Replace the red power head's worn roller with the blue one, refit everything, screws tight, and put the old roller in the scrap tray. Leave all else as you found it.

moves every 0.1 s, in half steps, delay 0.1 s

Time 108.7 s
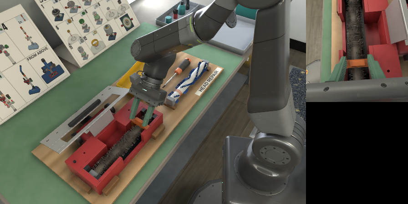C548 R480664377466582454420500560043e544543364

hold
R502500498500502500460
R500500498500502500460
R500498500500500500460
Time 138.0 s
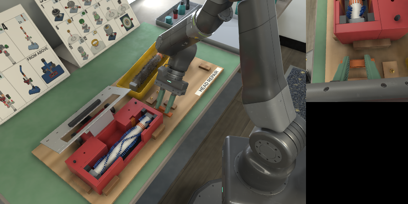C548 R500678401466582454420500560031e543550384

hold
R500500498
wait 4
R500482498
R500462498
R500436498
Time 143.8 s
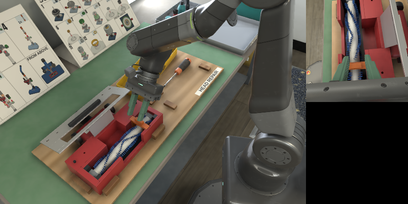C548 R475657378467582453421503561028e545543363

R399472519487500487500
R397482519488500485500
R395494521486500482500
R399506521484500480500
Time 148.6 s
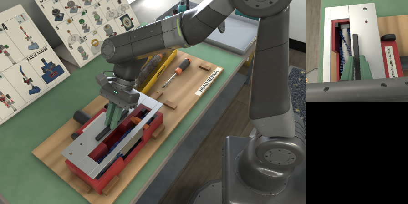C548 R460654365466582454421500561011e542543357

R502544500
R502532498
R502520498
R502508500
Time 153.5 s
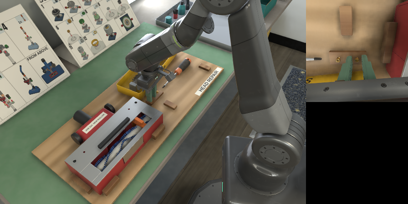C548 R491678417500600500447500415019e532550372

hold
hold
hold
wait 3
R500476496502492500500
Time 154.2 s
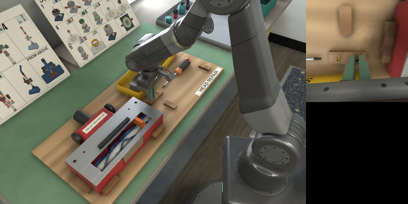C548 R491678417500600500447500415008e532550372

R497452492502478500500
R486434478500448500500
R477430467500420500500
R470434458500406500500
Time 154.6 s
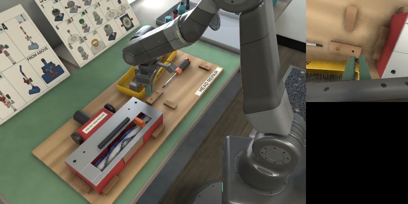C548 R488668414500600500473500404008e537547368

R467444454500402500500
R458462445500402500500
R453482436500402500500
R447494430500400500500
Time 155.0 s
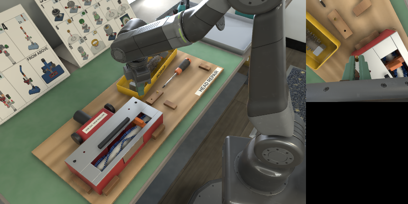C548 R480658403500600500545500411008e541544361

R448498428500400500500
R447498430498402500500
R445498430498402500500
R446500428500400500500
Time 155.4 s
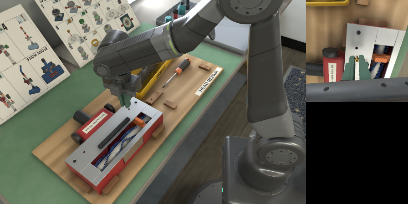C548 R468657388501600500594499465008e537545355

R448500428500400502500
R447500430498402502500
R447498430498402500500
R447498430500402500500
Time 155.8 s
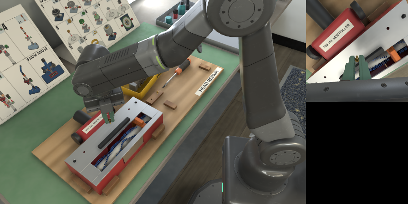C548 R456657373500600500592500539008e530547350

R447498430500402502500
R447498430500402502500
R451500434500408502500
R463500450498428500500
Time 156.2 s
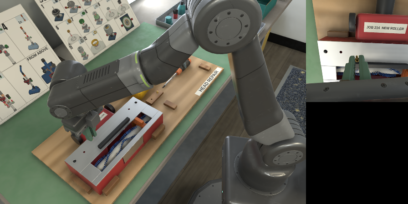C548 R444657357500600501542499591008e523551343

R475498467498452500500
R490498485500476500500
R498498496500492502500
hold
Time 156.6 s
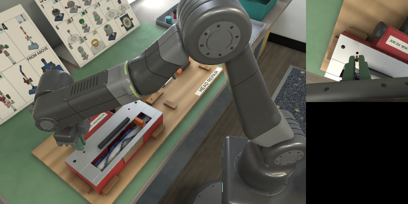C548 R439657351501600500512500599008e519553340

hold
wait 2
R504498502
hold
R504498502
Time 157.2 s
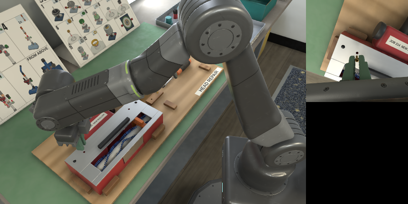C548 R439657351500600500512500599008e520553340

hold
hold
hold
R500508502
R500516502
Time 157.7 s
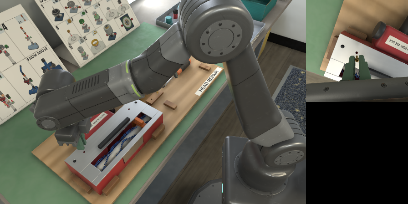C548 R439657351500600500512500599008e520553340

R500518502
R502514500
R502510500
R500506500
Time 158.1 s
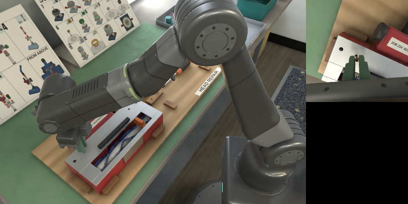C548 R439661351500600500512500599008e518554340

hold
R502500498
R504500498
R504500500
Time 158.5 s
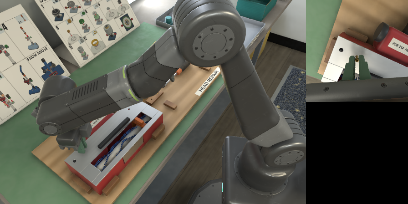C548 R439662351500600500512500599008e517555340

R504502504
R502504504
hold
R500500500
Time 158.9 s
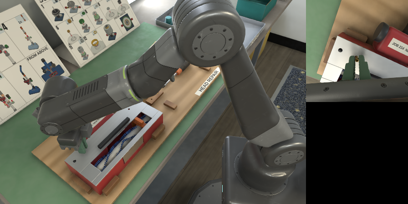C548 R439663352500600500512500599008e517555340

R500500498
R502500496
R504500498500500500500
R506500501
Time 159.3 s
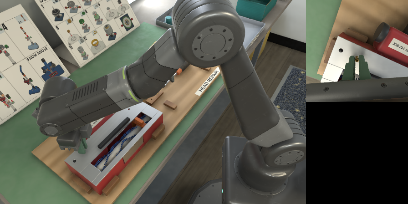C548 R439663351500600500512500599008e517555340

R504500502
R502500504
hold
R502500502
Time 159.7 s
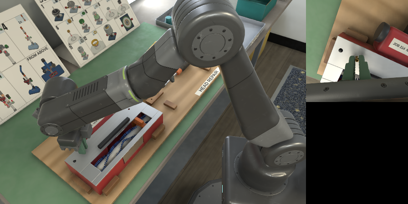C548 R439663351500600500512501599008e517555340

R502500500
hold
hold
hold
R502504500
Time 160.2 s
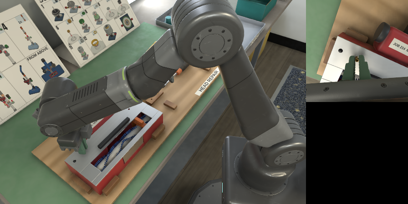C548 R439663351500600500512500599008e517555340

R502510500
R502508502
R504504502500508500500
R504500502500546500500
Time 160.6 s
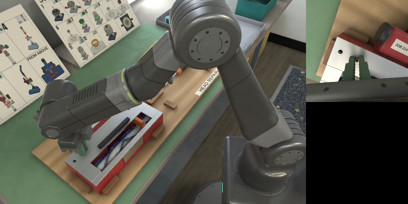C548 R439665351500600500513500599008e516556340

R504500502500588500500
R504500502500608500500
R504500502500614500500
R504500502500614500500
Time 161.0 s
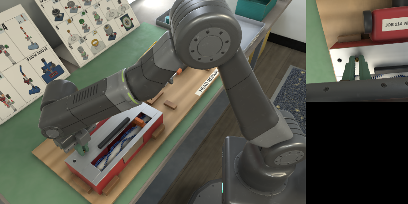C548 R439665351500600500570500572008e516556340

R504500502500612500500
R504500502500612500500
R504500502500614500500
R504500502500614500500
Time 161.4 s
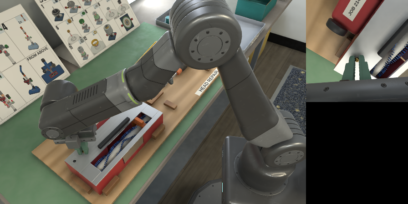C548 R439665351500600500600500496008e516556340

R504500502500614500500
R504500502500612500500
R504500502500612500500
R504500502500614500500
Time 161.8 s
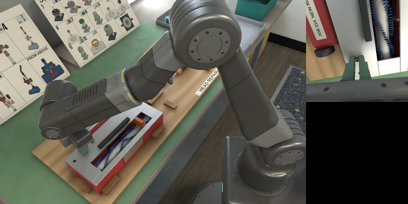C548 R439665351500600500563500423008e516556340

R504500502500614500500
R504500502500612500500
R504500502500612500500
R504500502500614500500
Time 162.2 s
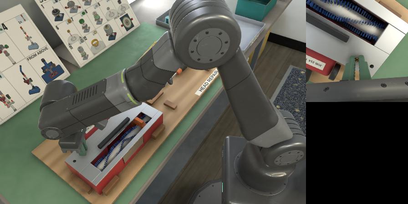C548 R439665351500600500485500401008e516556340

R504500502500614500500
R504500502500614500500
R504500502500614500500
R504500502500612500500
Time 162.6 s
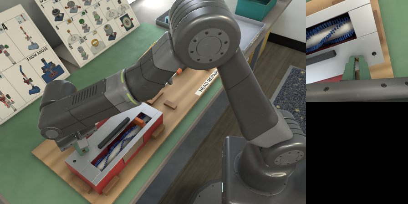C548 R439665351500600500416500446008e516556340

R504500502500612500500
R504500502500614502500
R502500502500614502500
R504500502500612500500
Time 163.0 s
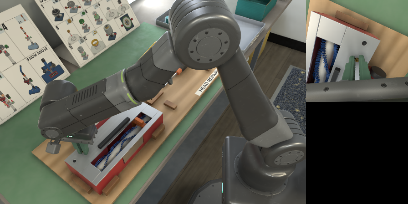C548 R439665351500600500404500527008e516556340

R504500502500612500500
R504500502500614500500
R504500502500606500500
R502500502500566500500
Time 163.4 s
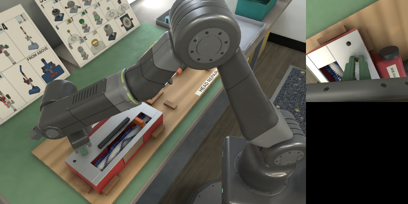C548 R439665351500600500456500590008e516556340

R502500502500524500500
hold
hold
R502500502500500500511
hold
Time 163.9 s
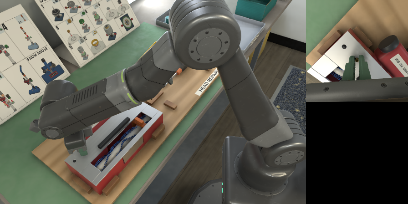C548 R439665351500600500474500597008e516556340

hold
hold
R504498500
hold
hold
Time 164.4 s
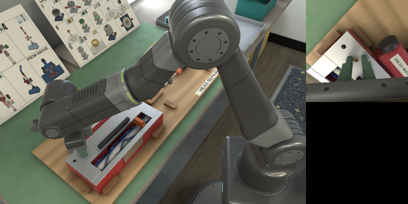C548 R439665352500600500474500597019e516556340

hold
R507478507500494500500
R516460520500482500500
R539466549500454500500
R562486577500426500500
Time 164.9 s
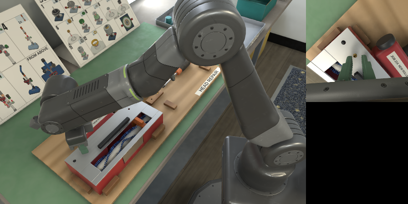C548 R441661353500600500468500595019e519554341

R572494593500414500500
R576498595500410500500
R576500593500410500500
R574498593500410500500
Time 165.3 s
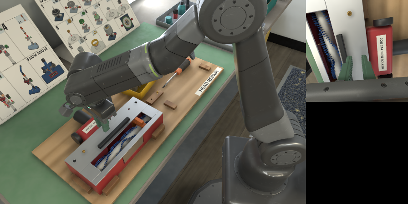C548 R455659372500600500420500560019e528548349

R574498593502410500500
R574498593502410500500
R574498593502410498500
R572500593502410500500
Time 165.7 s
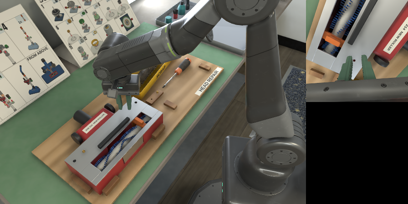C548 R471659392500600500400500497019e536545356

R572502593500410500500
R574506591500408498500
R569526586502408498500
R560544575502412500500
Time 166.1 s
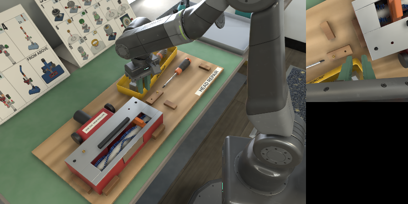C548 R487660413500600499424499435019e541544364

R544548555502430500500
R528538533502452498500
R512520515502474498500
R504506502
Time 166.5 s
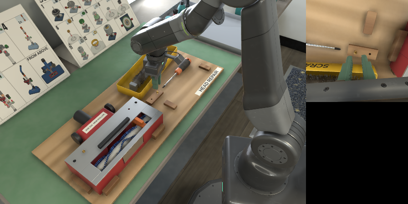C548 R497669425500600499467499406019e539547373

hold
R500498498
R500500498
R500510498
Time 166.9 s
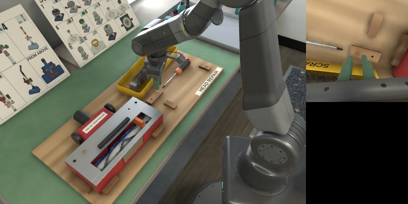C548 R497670426500600500471500404019e539548374

R500522496
R500526496
R500526496
R500522498
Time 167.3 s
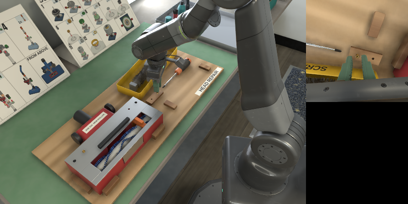C548 R497674426500600500471500404019e537549375

R500516498
R502508498
hold
hold
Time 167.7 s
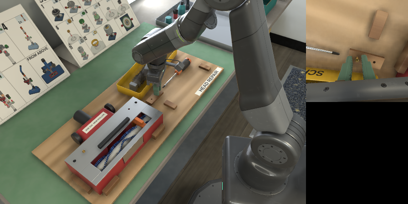C548 R497678425500600500471500404019e535550377

R500498498500500500481
hold
hold
hold
hold
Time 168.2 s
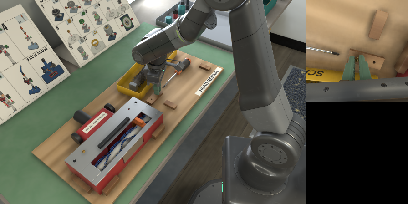C548 R497678425500600500471500404008e535551377

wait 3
R500498496
hold
hold
R499476494500490502500
R497454490500474502500
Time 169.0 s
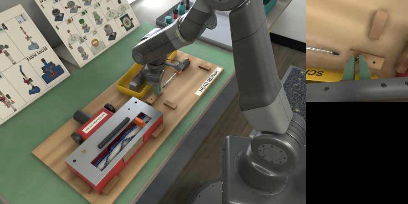C548 R497678425500600500471500404008e535550376

R490444483500444500500
R485446476500414500500
R483448474500400500500
R481448474500398500500
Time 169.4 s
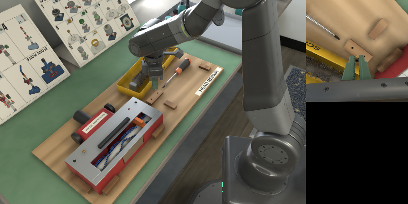C548 R494667422500600500520500402008e540547371

R479454472500398500500
R475464467500398500500
R470478460500396500500
R467488454500396500500
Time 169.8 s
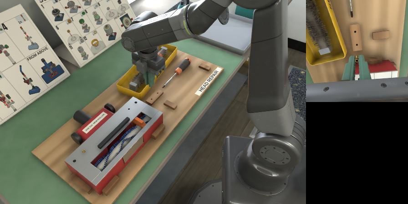C548 R489658415500600500583500444008e543544365

R465496452500398500500
R463500452500398500500
R463500452500398500500
R463500452500398500500
